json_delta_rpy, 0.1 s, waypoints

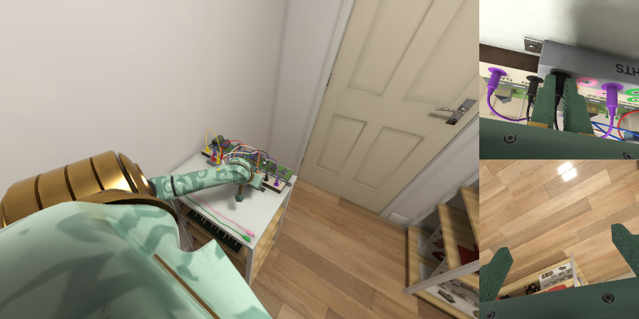R 293 -399 420, 0 0 -100, 0 100 0, 110. L 466 405 54, 61 17 -78, -26 96 0, 10. Base. Head 50 42. Camera 94 63 620, 48 57 -67, 77 -64 0

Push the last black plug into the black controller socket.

{"right": {"position": {"x": 0.7, "y": 0.4, "z": 0.1}, "rotation": {"roll": -0.1, "pitch": -0.1, "yaw": 0.0}}, "left": {"position": {"x": 0.0, "y": -0.1, "z": 1.9}, "rotation": {"roll": -0.3, "pitch": 1.3, "yaw": -0.1}, "grip": 0.17}, "base": {"forward": -0.2, "left": 0.1, "turn_left": 0.0}, "head": {"pan": -0.4, "tilt": 0.1}}
